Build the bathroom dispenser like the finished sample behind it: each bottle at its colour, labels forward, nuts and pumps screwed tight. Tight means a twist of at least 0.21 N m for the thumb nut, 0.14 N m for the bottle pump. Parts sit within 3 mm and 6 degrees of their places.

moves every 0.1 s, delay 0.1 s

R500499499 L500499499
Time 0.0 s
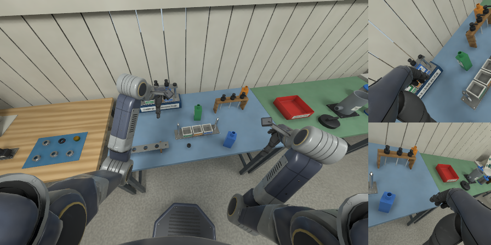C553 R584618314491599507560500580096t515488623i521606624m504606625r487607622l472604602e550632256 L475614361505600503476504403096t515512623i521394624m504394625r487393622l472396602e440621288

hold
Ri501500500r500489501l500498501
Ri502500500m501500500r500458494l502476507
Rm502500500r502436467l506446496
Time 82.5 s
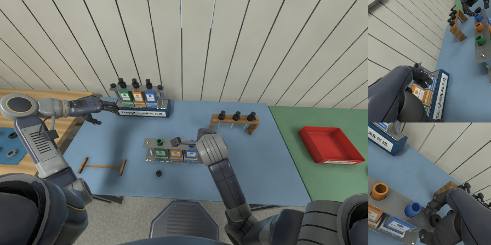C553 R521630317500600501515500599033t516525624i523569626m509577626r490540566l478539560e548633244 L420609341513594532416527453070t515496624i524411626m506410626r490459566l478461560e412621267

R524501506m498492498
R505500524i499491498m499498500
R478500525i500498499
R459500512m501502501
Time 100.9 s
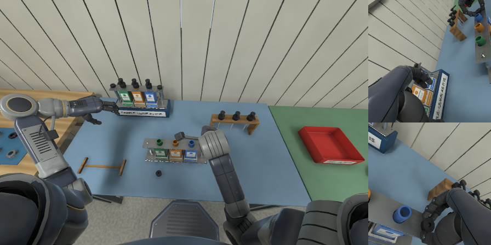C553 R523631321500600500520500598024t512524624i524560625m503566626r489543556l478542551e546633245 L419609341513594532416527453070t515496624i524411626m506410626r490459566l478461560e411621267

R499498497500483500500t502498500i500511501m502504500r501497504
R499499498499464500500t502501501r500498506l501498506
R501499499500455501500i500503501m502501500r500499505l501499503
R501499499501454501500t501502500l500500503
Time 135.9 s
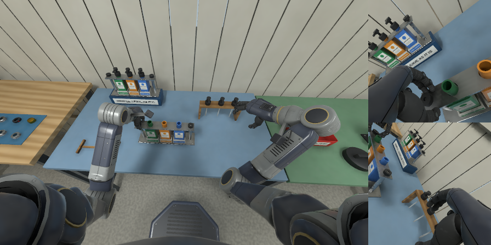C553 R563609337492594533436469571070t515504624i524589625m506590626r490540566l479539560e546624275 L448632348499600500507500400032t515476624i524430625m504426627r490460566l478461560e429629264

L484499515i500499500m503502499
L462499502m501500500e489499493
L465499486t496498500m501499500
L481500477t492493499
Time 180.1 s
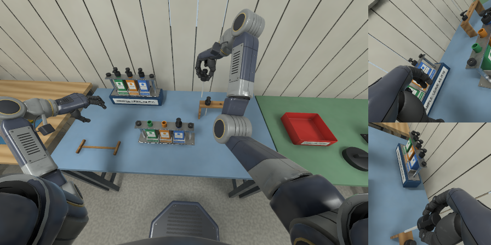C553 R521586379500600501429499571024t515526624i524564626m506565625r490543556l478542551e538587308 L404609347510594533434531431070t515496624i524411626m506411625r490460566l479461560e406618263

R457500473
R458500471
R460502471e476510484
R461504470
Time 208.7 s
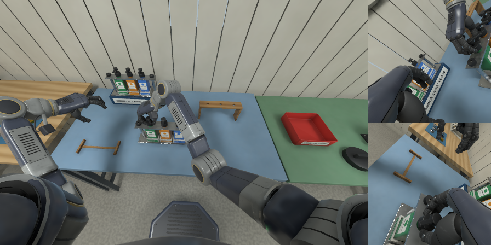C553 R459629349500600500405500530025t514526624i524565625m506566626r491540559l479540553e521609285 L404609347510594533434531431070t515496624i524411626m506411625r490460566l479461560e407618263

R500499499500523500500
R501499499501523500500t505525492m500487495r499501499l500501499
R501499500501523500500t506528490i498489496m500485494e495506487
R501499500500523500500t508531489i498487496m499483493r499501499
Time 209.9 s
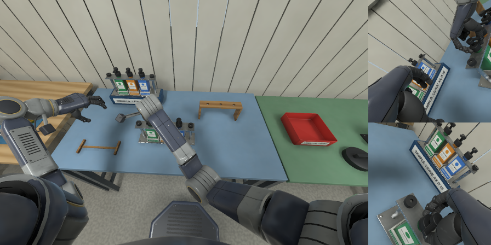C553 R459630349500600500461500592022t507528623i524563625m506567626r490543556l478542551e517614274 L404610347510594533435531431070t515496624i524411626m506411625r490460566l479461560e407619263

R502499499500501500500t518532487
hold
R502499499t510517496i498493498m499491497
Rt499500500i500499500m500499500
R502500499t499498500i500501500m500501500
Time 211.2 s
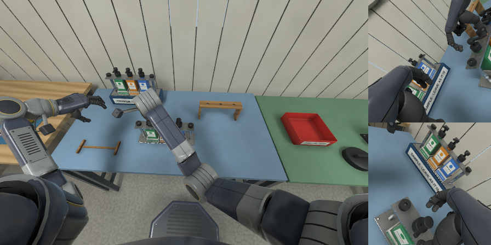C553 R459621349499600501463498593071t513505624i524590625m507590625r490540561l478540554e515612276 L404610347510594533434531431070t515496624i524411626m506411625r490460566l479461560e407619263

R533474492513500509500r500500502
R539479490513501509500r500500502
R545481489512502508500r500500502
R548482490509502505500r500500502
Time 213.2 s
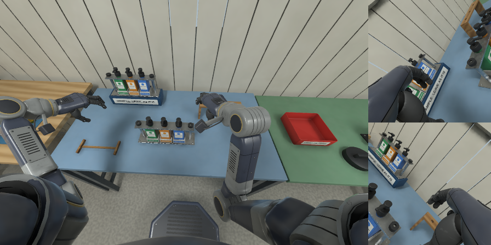C553 R520600338489594532471466589085t515496624i524597625m507596625r490540566l479539559e539629263 L404609347510594533434531431070t515496624i524411626m506411625r490460566l479461560e406618264

hold
hold
hold
hold
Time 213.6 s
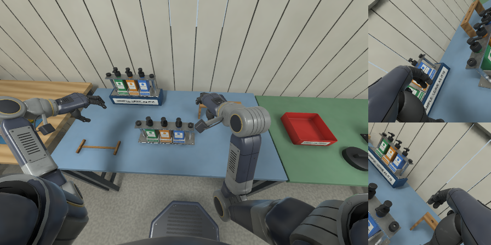C553 R520600338490594532471466589085t515496624i524597625m507596625r490540566l479539559e539629263 L404609347510594533434531431070t515496624i524411626m506411625r490460566l479461560e406618264

done
